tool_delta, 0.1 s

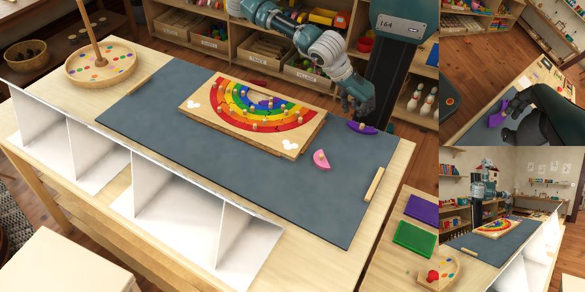R 344 699 774, 0 100 1, 95 1 -31, 21, tips 15 29 125, 24 65 126, 6 65 125, -10 40 66, -21 39 59. Base. Camera 780, -4 73 68, 100 6 0

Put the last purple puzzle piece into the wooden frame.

R495530515500499502500t500500500i500500500m500499500r500500500l501500499 B500500500
